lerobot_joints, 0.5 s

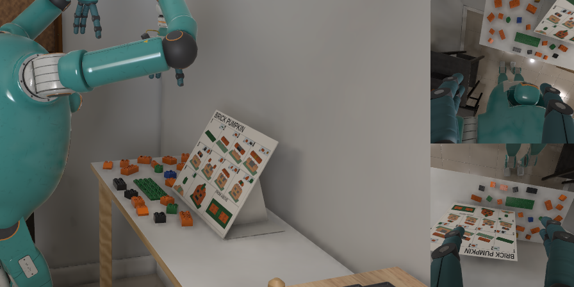R joints 100 66 -50 108 112 -112 -19, 396 -191 393, 0 0 -100, 0 100 0, 126, tips 0 -75 146, 12 74 147, -12 74 147. L joints 122 58 -48 110 -47 115 5, 283 113 500, 0 0 -100, 0 -100 0, 126, tips 0 75 145, 12 -74 147, -12 -74 147. Torso joints 471. Base. Camera -530 -1737 681, 56 78 -26, 82 -57 4
{"right_j1.pos": 100.5, "right_j2.pos": 66.4, "right_j3.pos": -49.7, "right_j4.pos": 108.2, "right_j5.pos": 111.5, "right_j6.pos": -112.2, "right_j7.pos": -19.3, "right_grip.pos": 100, "right_thumb_x.pos": 0.0, "right_thumb_y.pos": -74.9, "right_thumb_z.pos": 145.6, "right_index_x.pos": 11.5, "right_index_y.pos": 73.6, "right_index_z.pos": 146.7, "right_middle_x.pos": -11.5, "right_middle_y.pos": 73.6, "right_middle_z.pos": 146.7, "left_j1.pos": 121.6, "left_j2.pos": 58.3, "left_j3.pos": -47.6, "left_j4.pos": 109.5, "left_j5.pos": -47.4, "left_j6.pos": 115.0, "left_j7.pos": 4.8, "left_grip.pos": 100, "left_thumb_x.pos": 0.0, "left_thumb_y.pos": 75.1, "left_thumb_z.pos": 145.4, "left_index_x.pos": 11.5, "left_index_y.pos": -74.0, "left_index_z.pos": 146.6, "left_middle_x.pos": -11.5, "left_middle_y.pos": -74.0, "left_middle_z.pos": 146.6, "t1.pos": 471.0, "forward.pos": 0.0, "left.pos": 0.0, "turn_left.pos": 0.0}

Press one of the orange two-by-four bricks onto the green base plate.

{"right_j1.pos": 100.0, "right_j2.pos": 73.2, "right_j3.pos": -56.1, "right_j4.pos": 113.5, "right_j5.pos": 111.3, "right_j6.pos": -104.7, "right_j7.pos": -29.7, "right_grip.pos": 78, "right_thumb_x.pos": 0.0, "right_thumb_y.pos": -58.8, "right_thumb_z.pos": 145.1, "right_index_x.pos": 11.5, "right_index_y.pos": 54.2, "right_index_z.pos": 146.2, "right_middle_x.pos": -11.5, "right_middle_y.pos": 54.2, "right_middle_z.pos": 146.2, "left_j1.pos": 121.8, "left_j2.pos": 66.8, "left_j3.pos": -53.4, "left_j4.pos": 115.0, "left_j5.pos": -47.4, "left_j6.pos": 110.3, "left_j7.pos": -1.5, "left_grip.pos": 77, "left_thumb_x.pos": 0.0, "left_thumb_y.pos": 57.8, "left_thumb_z.pos": 145.9, "left_index_x.pos": 11.5, "left_index_y.pos": -53.3, "left_index_z.pos": 147.0, "left_middle_x.pos": -11.5, "left_middle_y.pos": -53.3, "left_middle_z.pos": 147.0, "t1.pos": 469.7, "forward.pos": -0.1, "left.pos": 0.0, "turn_left.pos": 0.0}
